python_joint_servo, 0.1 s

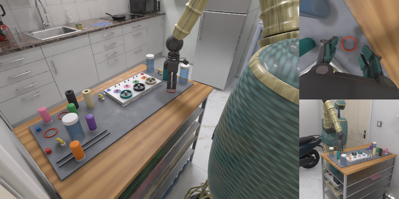R joints 157 18 -5 132 -35 -26 -8, 533 -330 62, 0 -1 -100, -47 88 -1, 70. Torso joints 586. Base. Camera 168 403 546, 47 -65 -60, -82 -57 -2
arm.servo_j([2.732, 0.316, -0.094, 2.306, -0.612, -0.451, -0.147])
arm.gripper.move(0.070)
torso.move(0.586)
base.move(0.000, 0.000, 0.000)

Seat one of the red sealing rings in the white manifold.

arm.servo_j([2.701, 0.313, -0.098, 2.310, -0.622, -0.412, -0.146])
